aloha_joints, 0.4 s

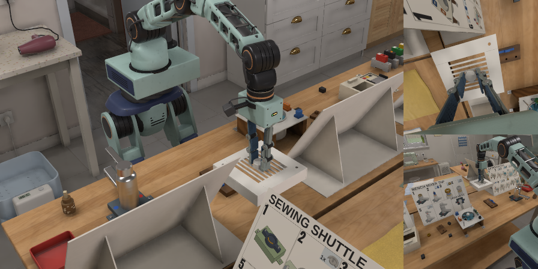R joints 2 57 -14 46 12 78 77, 694 -80 179, 0 0 -100, -100 -2 0, 31. Torso joints 418. Base. Camera 1465 -778 921, -70 48 -54, 59 81 -5
[0.030, 1.000, -0.236, 0.799, 0.207, 1.360, 1.349, 0.22, 0.418, 0.000, 0.000, 0.000]

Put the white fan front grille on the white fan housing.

[0.016, 0.919, -0.239, 0.719, 0.191, 1.523, 1.354, 0.00, 0.418, 0.000, 0.000, 0.000]
